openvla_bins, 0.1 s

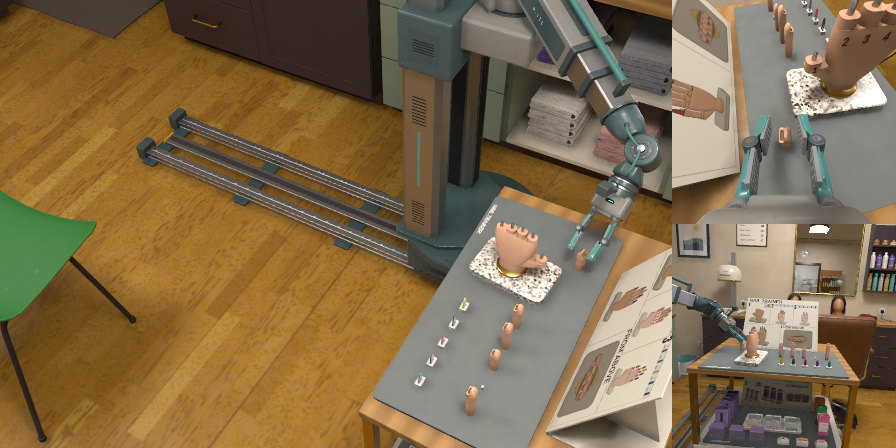R 513 52 1665, -50 86 10, -72 -48 50, 34. Base. Camera 2165, -7 -66 -75

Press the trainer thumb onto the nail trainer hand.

128 131 131 128 128 128 89 128 128 128
